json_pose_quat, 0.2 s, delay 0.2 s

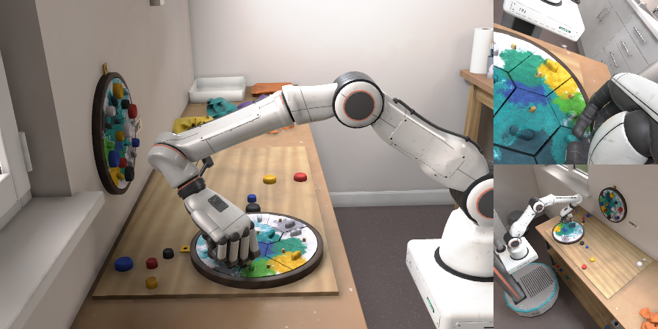R 618 35 35, 1 -1 -100, -86 51 -1, 0, tips 24 50 155, 26 80 157, 9 62 97, -14 57 86, -30 53 77. Base. Camera 529 1019 679, 4 -93 -37, -100 -3 -4
{"arm": {"position": [0.618, 0.035, 0.035], "rotation": [0.001, -0.496, 0.868, -0.005], "gripper": 0.000, "thumb": [0.024, 0.050, 0.155], "index": [0.026, 0.080, 0.157], "middle": [0.009, 0.062, 0.097], "ring": [-0.014, 0.057, 0.086], "little": [-0.030, 0.053, 0.077]}, "base": [0.000, 0.000, 0.000]}

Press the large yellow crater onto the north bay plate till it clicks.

{"arm": {"position": [0.618, 0.035, 0.056], "rotation": [0.001, -0.497, 0.868, -0.005], "gripper": 0.011, "thumb": [0.024, 0.043, 0.155], "index": [0.025, 0.090, 0.157], "middle": [0.009, 0.062, 0.100], "ring": [-0.014, 0.057, 0.089], "little": [-0.030, 0.054, 0.081]}}
